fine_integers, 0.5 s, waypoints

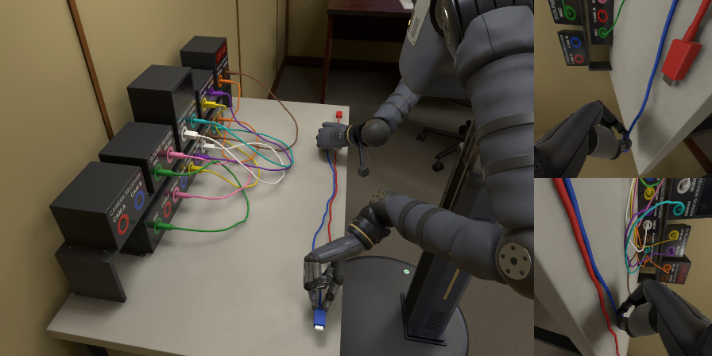R 272 -198 12, 11 -74 -66, 99 9 5, 0, tips 13 38 125, 16 53 126, 7 45 64, -10 43 56, -22 42 51. L 249 390 39, 1 76 -65, -100 -3 -5, 0, tips 14 -38 125, 16 -55 126, 6 -44 67, -10 -42 60, -21 -40 54. Base. Camera 266 829 673, 15 -78 -61, -98 -18 0
27233,-19850,1238,16330,17499,-6797,0,1335,3784,12503,1627,5340,12601,661,4477,6371,-1010,4312,5637,-2203,4180,5142,24871,38995,3857,-17418,16616,7478,0,1446,-3786,12490,1601,-5514,12626,635,-4393,6730,-1032,-4159,5960,-2126,-4030,5390,0,0,0

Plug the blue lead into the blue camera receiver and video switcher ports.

27150,-19958,1048,16330,17513,-6805,689,1578,3108,12395,1499,6267,12569,663,4365,7227,-1001,4046,6368,-2130,3986,5757,24883,38982,3847,-17418,16617,7480,0,1519,-4520,12286,1702,-4664,12343,633,-4387,6660,-1008,-4145,5949,-2072,-4031,5383,18,0,4
